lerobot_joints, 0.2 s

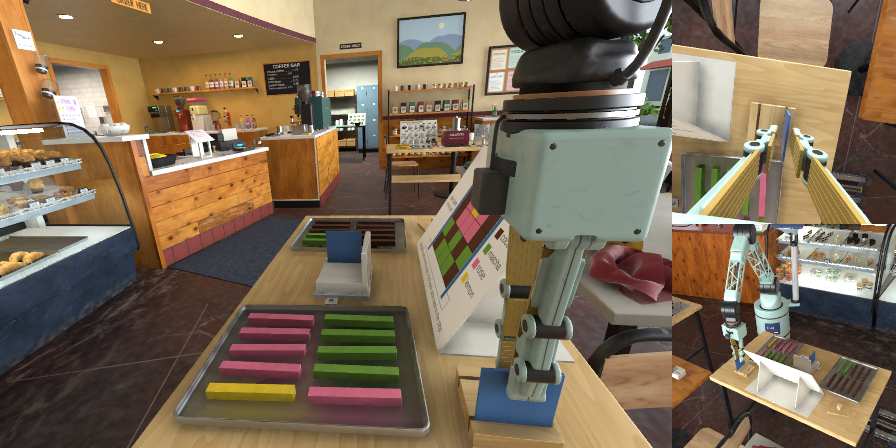R joints 14 34 102 0 44 19, 767 -185 105, 0 0 -100, -55 -83 0, 25. Torso joints 58. Base. Camera 489 -356 367, 38 86 -33, 90 -42 -5
{"j1.pos": 14.1, "j2.pos": 34.1, "j3.pos": 101.8, "j4.pos": 0.1, "j5.pos": 44.3, "j6.pos": 19.4, "grip.pos": 14, "t1.pos": 58.0, "forward.pos": 0.0, "left.pos": 0.0, "turn_left.pos": 0.0}

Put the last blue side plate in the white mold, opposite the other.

{"j1.pos": 14.1, "j2.pos": 34.4, "j3.pos": 102.3, "j4.pos": 0.1, "j5.pos": 43.2, "j6.pos": 19.5, "grip.pos": 14, "t1.pos": 58.0, "forward.pos": 0.1, "left.pos": 0.1, "turn_left.pos": 0.0}
